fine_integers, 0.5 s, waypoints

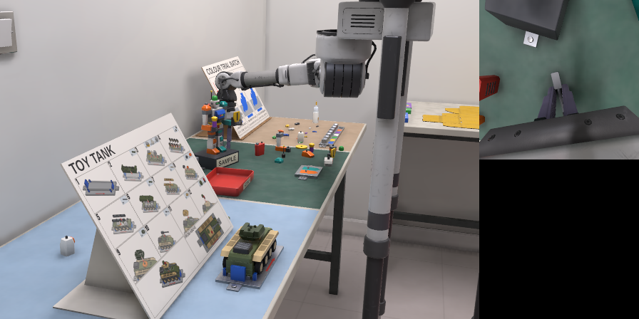R 696 -374 17, -5 20 -98, 97 23 0, 13. Base. Camera 5 1373 520, 33 -90 -28, -94 -34 1
69620,-37376,1652,-18424,-23316,-1952,1330,0,0,0

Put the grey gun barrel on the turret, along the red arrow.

71498,-36688,12652,-18434,-23324,-1960,955,57,18,-1
